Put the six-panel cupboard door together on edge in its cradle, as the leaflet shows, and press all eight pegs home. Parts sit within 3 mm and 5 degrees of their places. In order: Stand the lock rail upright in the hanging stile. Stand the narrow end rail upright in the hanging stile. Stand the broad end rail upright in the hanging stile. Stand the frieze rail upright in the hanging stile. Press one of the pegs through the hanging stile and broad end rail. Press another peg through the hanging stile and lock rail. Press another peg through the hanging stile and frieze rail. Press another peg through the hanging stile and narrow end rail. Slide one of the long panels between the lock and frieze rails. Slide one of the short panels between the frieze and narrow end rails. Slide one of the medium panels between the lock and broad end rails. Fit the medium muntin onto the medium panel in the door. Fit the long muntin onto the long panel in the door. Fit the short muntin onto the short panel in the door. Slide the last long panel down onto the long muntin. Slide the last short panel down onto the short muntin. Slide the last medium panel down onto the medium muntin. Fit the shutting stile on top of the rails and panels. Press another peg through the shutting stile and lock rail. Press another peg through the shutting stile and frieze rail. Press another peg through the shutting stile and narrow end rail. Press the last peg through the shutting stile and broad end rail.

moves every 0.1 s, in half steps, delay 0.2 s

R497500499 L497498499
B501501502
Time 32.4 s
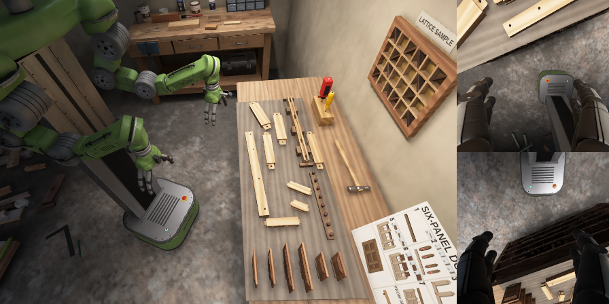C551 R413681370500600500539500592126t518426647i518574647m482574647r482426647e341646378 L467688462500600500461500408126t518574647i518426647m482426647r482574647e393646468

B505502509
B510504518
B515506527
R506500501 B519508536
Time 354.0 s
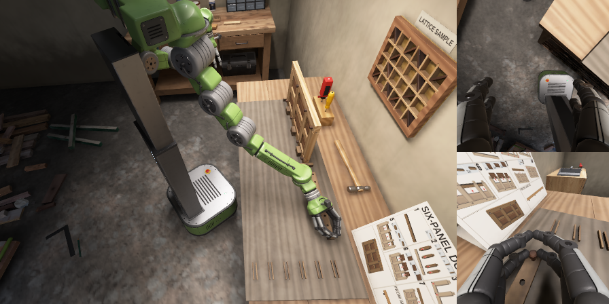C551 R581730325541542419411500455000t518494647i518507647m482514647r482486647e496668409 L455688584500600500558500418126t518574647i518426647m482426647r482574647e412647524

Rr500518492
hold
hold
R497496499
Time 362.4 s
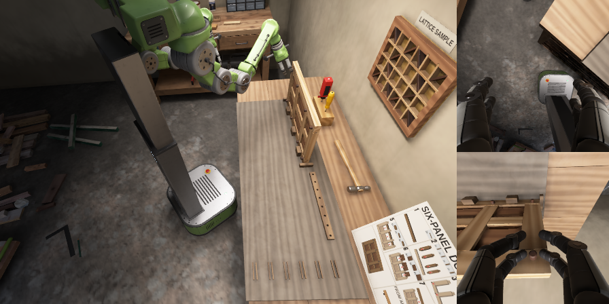C551 R564681533544590500500500600020t518482646i518518646m482518647r482482646e494655476 L455689584500600500558500418126t518574647i518426647m482426647r482574647e412647524

R498498497
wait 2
R486496497
R472494496t500497500i500504500m500503500r500497500
R444486497t500491500i500509500m500509500r500492500
R415478497t500491500i500510500m500509500r500491500
R392472497m500507500
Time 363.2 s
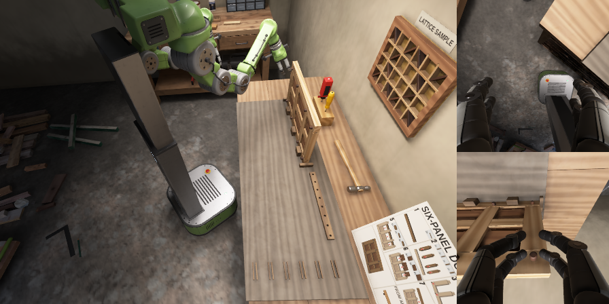C551 R561681533544590500500500600021t518481646i518518646m482519647r482481646e492656476 L455689585500600500558500418126t518574647i518426647m482426647r482574647e411647524

R386470498t500497500
R408474496
R439482496
R468492499
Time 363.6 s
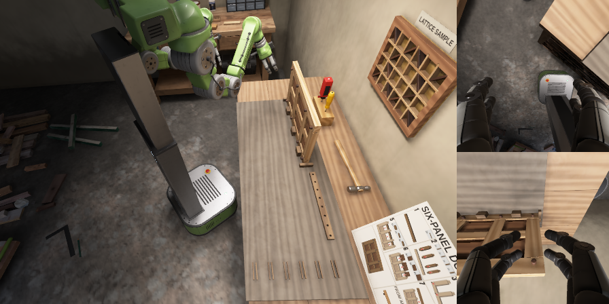C551 R540675533544590501499499600039t518473646i518528646m482527647r482473646e481659474 L455688584500600500558500418126t518574647i518426647m482426647r482574647e412647524

hold
hold
hold
hold
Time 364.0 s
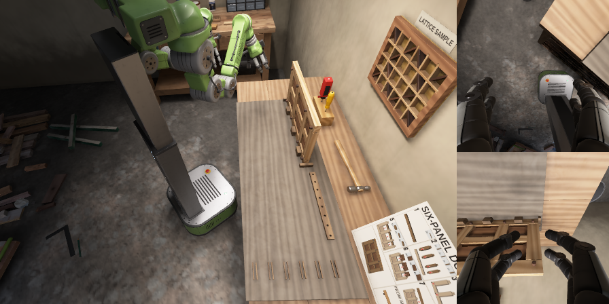C551 R531673532544590500500500600040t518472647i518528646m482528647r482472646e478659473 L455688585500600500558500418126t518574647i518426647m482426647r482574647e412647524

hold
hold
hold
hold
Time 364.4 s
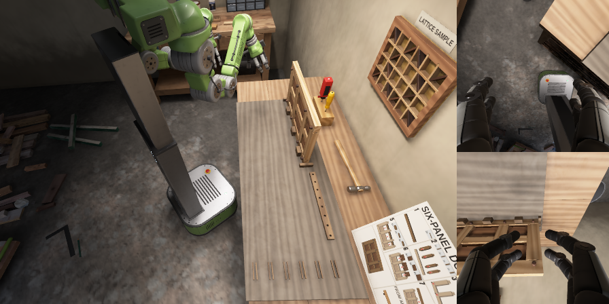C551 R531673532544590500500500600040t518472647i518528646m482528647r482472646e478659473 L455689585500600500558500418126t518574647i518426647m482426647r482574647e412647524

hold
hold
hold
hold
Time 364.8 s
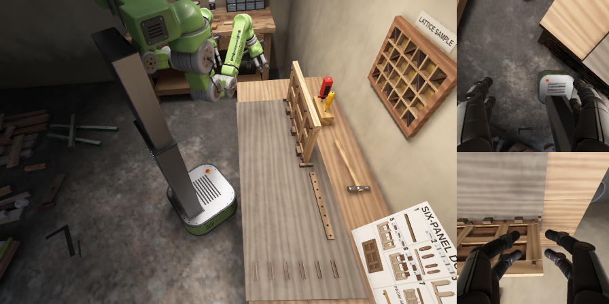C551 R532673532544590500500500600040t518472647i518528646m482528647r482472646e478659473 L455689585500600500558500418126t518574647i518426647m482426647r482574647e412647524

hold
hold
hold
hold
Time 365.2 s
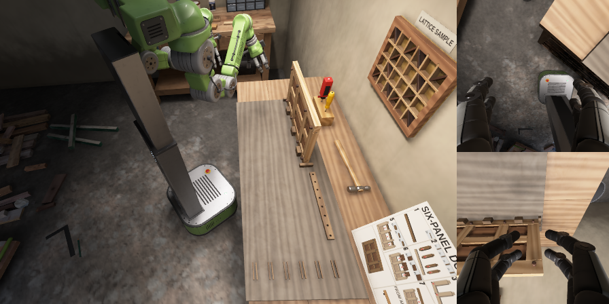C551 R531673532544590500500500600040t518472647i518528646m482528647r482472646e478659473 L455689585500600500558500418126t518574647i518426647m482426647r482574647e412647524

done
